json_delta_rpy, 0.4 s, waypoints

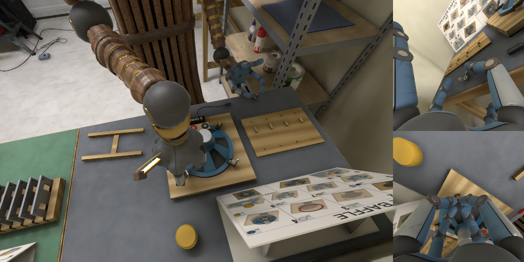R 628 -143 91, -1 0 -100, -92 39 1, 17, tips 0 -18 179, 18 0 179, 0 18 179, -18 0 179. L 402 260 33, 100 5 -1, 5 -100 -1, 46, tips 0 32 178, 143 0 161, 0 -33 179, -144 0 160. Base. Camera 860 -173 621, -53 18 -83, 39 92 -4

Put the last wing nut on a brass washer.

{"right": {"position": {"x": -0.4, "y": -0.2, "z": 0.3}, "index": {"index_x": 0.4, "index_y": 0.0, "index_z": 0.2}, "middle": {"middle_x": 0.0, "middle_y": 0.5, "middle_z": -0.3}, "ring": {"ring_x": -0.4, "ring_y": 0.0, "ring_z": 0.2}}, "left": {"position": {"x": 4.1, "y": -0.9, "z": 22.1}, "rotation": {"roll": 0.0, "pitch": 15.9, "yaw": 0.0}, "grip": 0.24, "thumb": {"thumb_x": 0.0, "thumb_y": -0.1, "thumb_z": 0.0}, "index": {"index_x": 5.1, "index_y": 0.0, "index_z": -4.0}, "middle": {"middle_x": 0.0, "middle_y": -0.1, "middle_z": 0.0}, "ring": {"ring_x": -3.2, "ring_y": 0.0, "ring_z": -3.2}}, "base": {"forward": 0.1, "left": 0.1, "turn_left": 0.0}}
